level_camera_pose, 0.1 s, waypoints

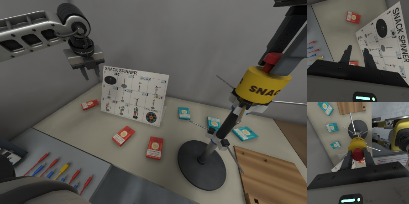R 210 61 178, 0 100 0, -27 0 -96, 32. L -271 201 421, -27 91 32, 77 0 64, 36. Base. Head 20 40. Camera 504, 0 64 77, 100 0 0
R553515294500600500473500404032 L432550355473591532577500564036 B500500500 E500500

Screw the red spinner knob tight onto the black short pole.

R553515294500600500468500405023 B499500500 E497500
